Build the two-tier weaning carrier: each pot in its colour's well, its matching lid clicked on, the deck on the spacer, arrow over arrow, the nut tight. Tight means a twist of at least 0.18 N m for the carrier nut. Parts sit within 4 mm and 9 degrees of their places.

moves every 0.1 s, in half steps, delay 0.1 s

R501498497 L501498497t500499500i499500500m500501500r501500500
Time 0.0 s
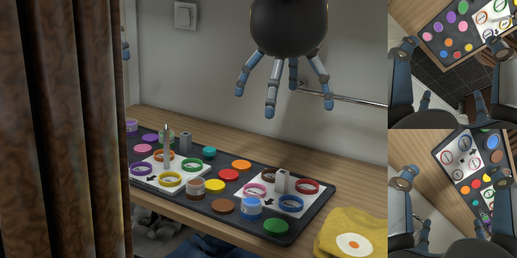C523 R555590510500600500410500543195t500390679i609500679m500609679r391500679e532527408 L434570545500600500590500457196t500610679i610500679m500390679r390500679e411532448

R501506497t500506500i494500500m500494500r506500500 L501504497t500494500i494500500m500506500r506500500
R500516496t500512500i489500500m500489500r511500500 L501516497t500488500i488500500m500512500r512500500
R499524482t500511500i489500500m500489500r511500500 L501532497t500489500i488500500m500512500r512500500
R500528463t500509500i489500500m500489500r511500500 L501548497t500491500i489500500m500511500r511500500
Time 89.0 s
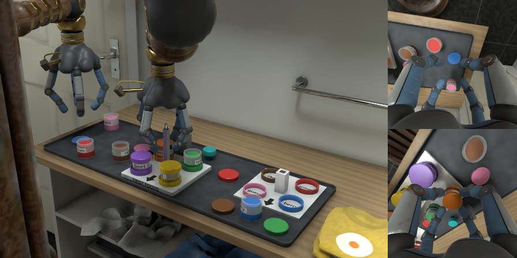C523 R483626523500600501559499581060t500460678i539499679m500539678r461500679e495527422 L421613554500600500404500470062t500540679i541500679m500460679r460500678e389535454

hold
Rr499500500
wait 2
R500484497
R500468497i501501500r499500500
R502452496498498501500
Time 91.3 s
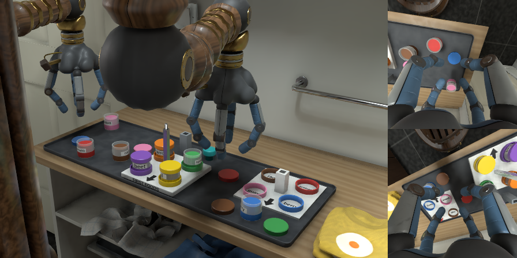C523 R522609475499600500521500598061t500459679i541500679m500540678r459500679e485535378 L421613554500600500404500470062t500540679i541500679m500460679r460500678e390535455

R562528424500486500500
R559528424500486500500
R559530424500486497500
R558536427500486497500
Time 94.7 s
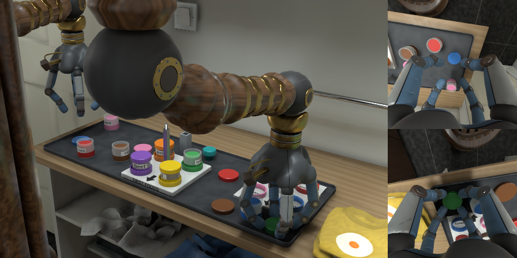C523 R545638449500600499501501600046t500467678i533500678m500533677r468500677e483535372 L421613554500600500404500470062t500540679i541500679m500460679r460500678e390535455

Rm500491497
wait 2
R500488500
R500472500502502499500
R499454498502504499500
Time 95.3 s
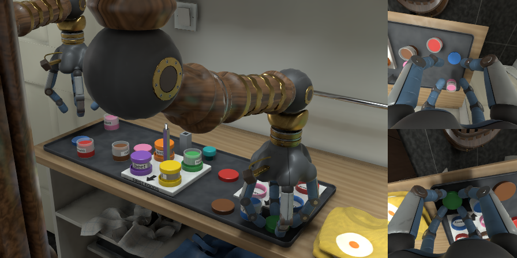C523 R545635450500600500502500600046t500467678i533500678m499533677r468500677e482535371 L421613554500600500404500470062t500540679i541500679m500460679r460500678e390535455

R496438501500508500500e486498498
R483430517498514501500
R471430538500518500500
R459446556500518500500
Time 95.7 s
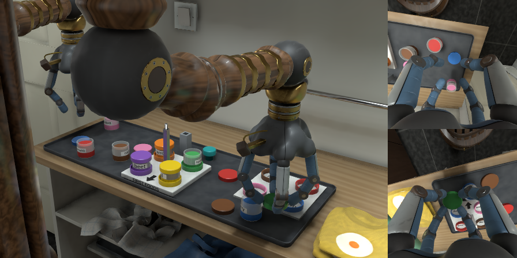C523 R542620454501600500512500599046t500467678i533500678m499533677r468500677e480535371 L421613554500600500404500470062t500540679i541500679m500460679r460500678e390535455

R451464569498520501500
R445478575498520501500
R444484576501520502500
R443486575501520502500
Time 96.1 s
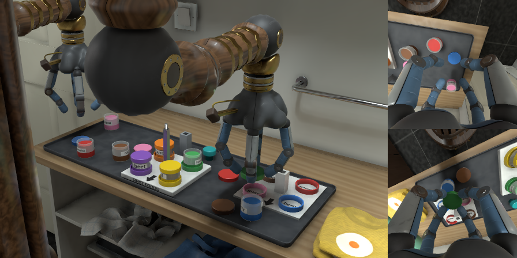C523 R530615470501600500527500596046t500467678i533500678m499533677r468500677e484535377 L421613554500600500404500470062t500540679i541500679m500460679r460500678e390535455

R443486575501518502500
R443486575501518502500
R443486575501520502500
R444484576503520500500
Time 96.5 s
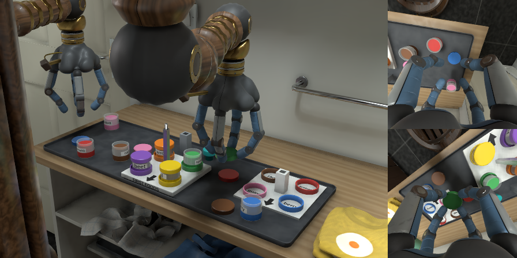C523 R517612488500600499541500591046t500467678i533500678m499533677r468500677e490535387 L421613554500600500404500470062t500540679i541500679m500460679r460500678e390535455

R445484575503520500500
R444486574501520502500
R445488571501518502500t500507497m501491497r508501497
R458492554501514502500
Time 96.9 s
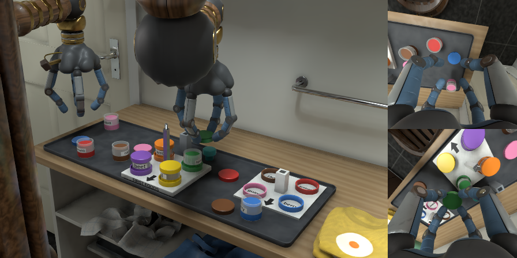C523 R505609505501600499555500584046t500467678i533500678m499533677r468500677e495533401 L421613554500600500404500470062t500540679i541500679m500460679r460500678e390535455

R475496535501508502500
R489500515501504502500
hold
hold
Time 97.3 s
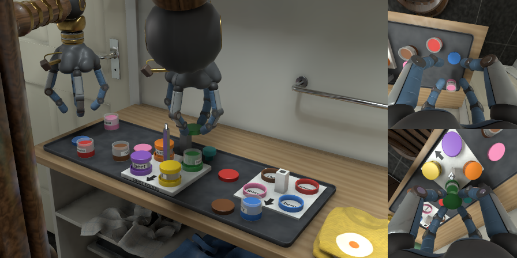C523 R501609510500600499559500581046t500467678i533500678m500533678r468500677e496532406 L421613554500600500404500470062t500540679i541500679m500460679r460500678e389535454

hold
R500498497
hold
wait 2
R498516497501500494500
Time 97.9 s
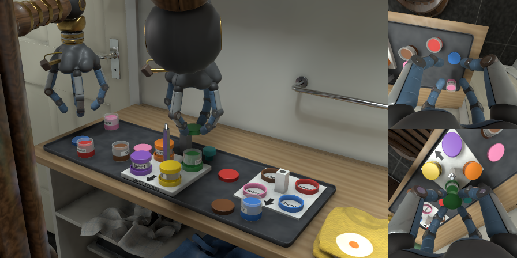C523 R501609510500600500559500581046t500467678i533500678m500533678r468500677e496532406 L421613554500600500404500470062t500540679i541500679m500460679r460500678e390535454

R498534497504500488500
R495548496504500485500
R492554496504500485500
R495544496503500490500
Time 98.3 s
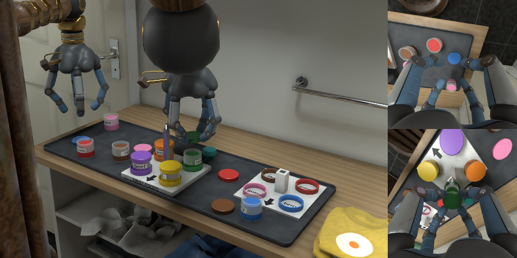C523 R501618510509600501558494581046t500467678i533500678m500533678r468500677e495532406 L421613554500600500404500470062t500540679i541500679m500460679r460500678e390535454

R499528496502500496500
R506514498
R512508499501500502500
R512504499498500514500
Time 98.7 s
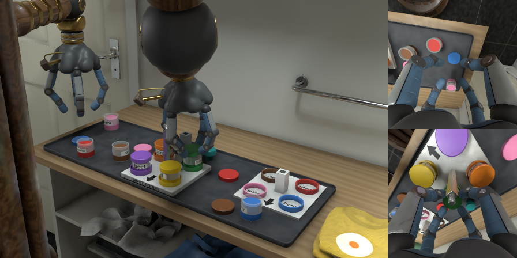C523 R501624510512599502558492581046t500467678i533500678m500533678r468500677e495532406 L421613554500600500404500470062t500540679i541500679m500460679r460500678e390535454

R509504499497500524500
R507502500498500518500
hold
hold
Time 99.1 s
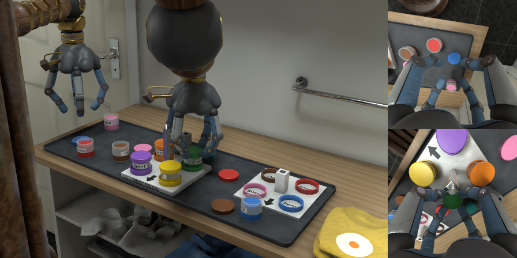C523 R502625510500600500559500581046t500467678i533500678m500533678r468500677e497531408 L421613554500600500404500470062t500540679i541500679m500460679r460500678e390535454

hold
R498502497t500511495i484500493m500484492r514499494
R496504498t500516492i478500489m500477488r521499490
R498506497i477500489m500476488r522500490
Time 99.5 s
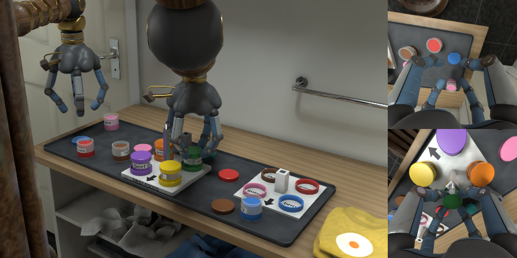C523 R501625510500600500559500581045t500467678i533500677m499532677r468499677e497531408 L421613554500600500404500470062t500540679i541500679m500460679r460500678e390535454

R500508497t500516492m501477489
R500512497t500516492
R499514496
hold
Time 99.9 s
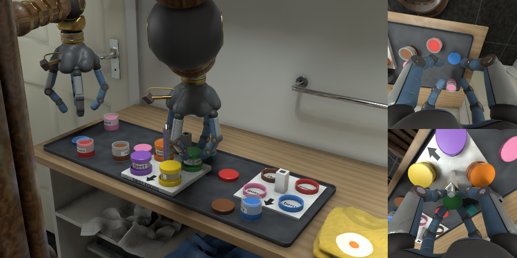C523 R501626510500600500559500581044t500468677i532500677m499531677r468499677e497531409 L421612554500600500404500470062t500540679i541500679m500460679r460500678e390534455

hold
R500504497
R500498497t500512494i483500493m501483492r516501493
R500498497t500504498i494500498m500494498r506500498
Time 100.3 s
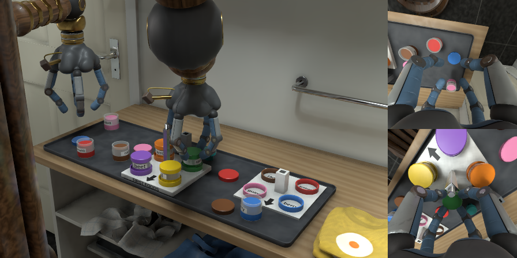C523 R501626510500600500559500581044t500467677i532500677m499531677r468499677e497531409 L421613554500600500404500470062t500540679i541500679m500460679r460500678e390535455

Rt500499500i501500500m500501500r499500500
Rt500499500
Rt500499500i501500500m500502500r499500500
Rt500498500i502500500m500502500r498500500
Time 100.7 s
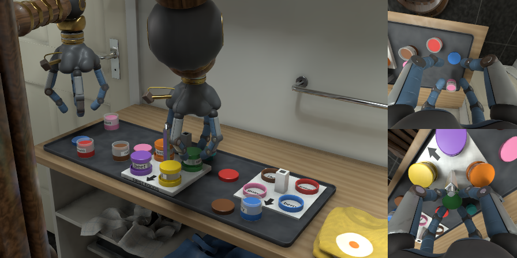C523 R501625510500600500559500581049t500465678i535500678m499534677r466499678e497531408 L421613554500600500404500470062t500540679i541500679m500460679r460500678e390535454

Rt500498500i503500500m500503500r497500500
Rm500502500
Rt500498500i502500500m500503500r497501500
Rt500498501i502500501m501503501r497501501
Rt500498501i502500501m501503501r497501501
Rt500498501i502500501m501503501
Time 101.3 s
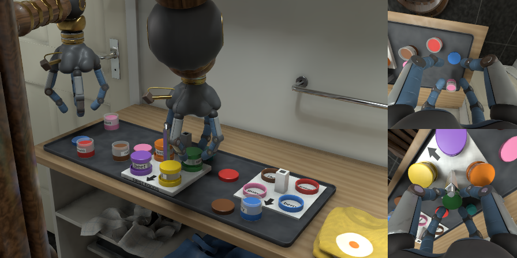C523 R501626510500600500559500581058t500461679i539500679m500539678r461500678e497531408 L421613554500600500404500470062t500540679i541500679m500460679r460500678e390535454

R500498497i502500500
hold
R500498497i501500500
Rr499500500
hold
R500496497 L502498496
R500486497 L511498495500496500500
R502474496t500499500i501500500m500501500 L525500494500490500500
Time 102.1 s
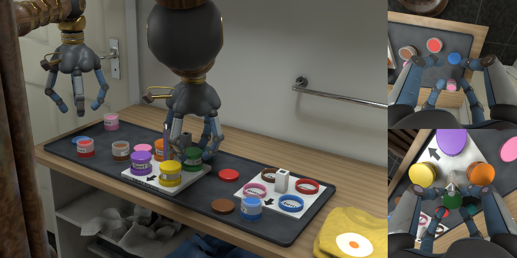C523 R501624510500600500559500581060t500460679i540500679m500540678r460500678e497531408 L422613554500600500405500469062t500540679i541500679m500460679r460500678e390535454

R511462487r499500500 L545502490500484500500
R525456473 L561502486500478500500t500498500i497500500m500503500r502500500
R543464453 L578502482500472500500t500492500i491500500m500508500r507500500
R558478437 L588504482502468499500t500497500i498500500m500501500r501500500
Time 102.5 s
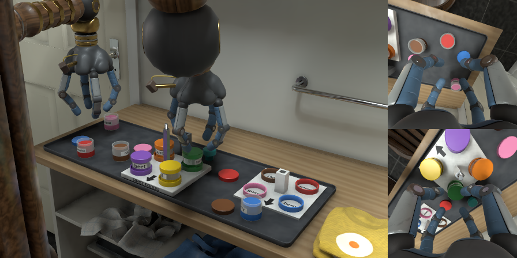C523 R507616505500600500559500581061t500459679i541500679m500541678r459500679e495533401 L435614551500600499411500454056t500538679i538500679m500462679r462500679e392534457

R567488428 L592504481502468499500t500495498i492500497m500507497r507500498
R568494427 L592504481500468500500t500498500i497500500m500503500r501500500
R567496428 L593504483500468500500t500496501i496500501m500504501r503500501
R565496429 L591504483500466497500i498500501r502500501
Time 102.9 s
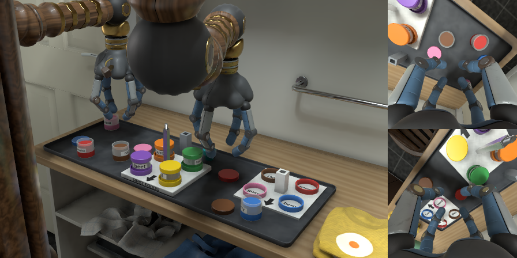C523 R521614489499600501559500581061t500459679i541500679m500541678r459500679e491535389 L456615548499600500426499433047t500533679i533500679m500467679r465500678e398533462

R565496429 L591504483500466497500t500497500i497500500m500503500r504500500
R565496429 L589504481499468498500t500497499i495500498m500505498r504500499
R564496428 L591504483500468500500t500492497i488500495m500512495r511500496
R564496431 L591504483502466499500t500499500i499500500m500501500r501500500
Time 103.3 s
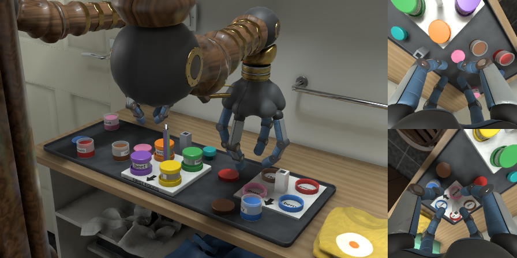C523 R536613474499600501559500581061t500459679i541500679m500541678r459500679e487535381 L476617544499600500446499416036t500528678i527500677m500473677r471500678e407530468

R557496438 L592504481500466497500t500497499i496500499m500504499r504500499
R548496447 L586506483500470497500t500504502i506500503m500495503r496500503
R535498463 L562508488500476497500r498500502
R521498478 L536508492500484497500
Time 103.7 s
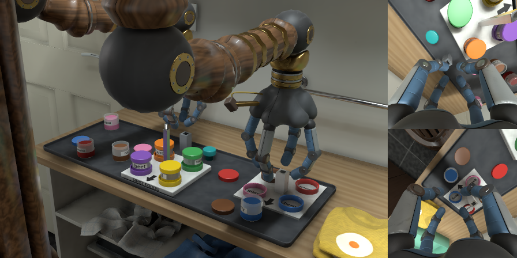C523 R548613462499600501559500581061t500459679i541500679m500541678r459500679e486535378 L495619541499600500467500405038t500529679i528500678m500472679r471500679e418525474

R506496488 L514504495t500501500r499500500
L502500499500498497500m500499500
hold
L494500499500500500500
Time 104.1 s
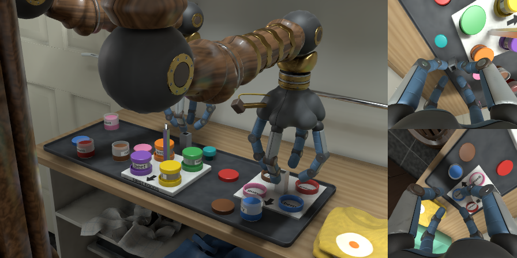C523 R549612461500600500559500581061t500459679i541500679m500541678r459500679e485535378 L497619540500600500471500404040t500530679i530500679m500470679r470500679e420525474

R499500498
hold
L499498498
hold
